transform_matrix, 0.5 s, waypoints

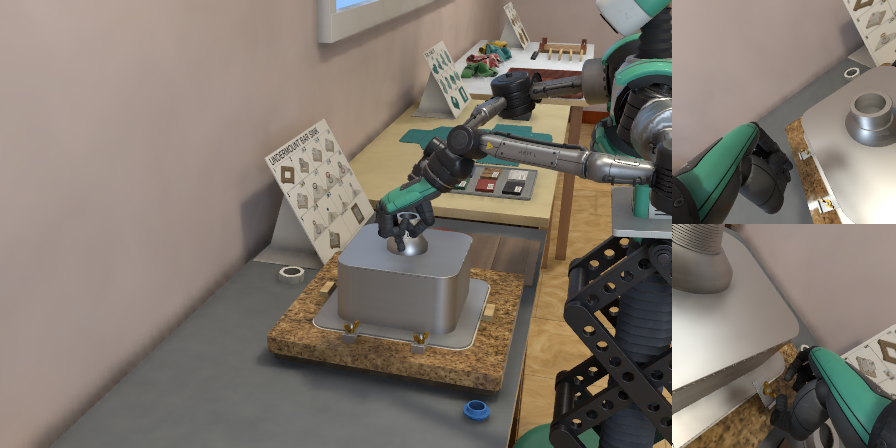R 511 96 870, 0 0 -100, 88 48 0, 10, tips 18 29 106, 17 65 108, 6 43 74, -10 40 66, -21 39 59. L 421 415 1003, 1 0 -100, -100 -9 -1, 0, tips 22 -44 81, 17 -48 125, 6 -43 75, -10 -40 66, -22 -38 60. Base. Camera 144 1618 1513, 29 -89 -36, -95 -31 0
right matrix: -0.482 0.876 -0.002 0.511 0.876 0.482 -0.005 0.096 -0.003 -0.004 -1.000 0.870; gripper: 0.010; thumb: 0.018 0.029 0.106; index: 0.017 0.065 0.108; middle: 0.006 0.043 0.074; ring: -0.010 0.040 0.066; little: -0.021 0.039 0.059
left matrix: 0.088 -0.996 0.006 0.421 -0.996 -0.088 -0.002 0.415 0.003 -0.006 -1.000 1.003; gripper: 0.000; thumb: 0.022 -0.044 0.081; index: 0.017 -0.048 0.125; middle: 0.006 -0.043 0.075; ring: -0.010 -0.040 0.066; little: -0.022 -0.038 0.060
base: 0.000 0.000 0.000

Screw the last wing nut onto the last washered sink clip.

right matrix: -0.378 0.926 -0.002 0.390 0.926 0.378 0.002 -0.037 0.003 -0.001 -1.000 0.816
left matrix: 0.088 -0.996 0.007 0.421 -0.996 -0.088 -0.002 0.415 0.003 -0.006 -1.000 1.003; thumb: 0.021 -0.044 0.081; middle: 0.006 -0.043 0.074; little: -0.023 -0.038 0.060
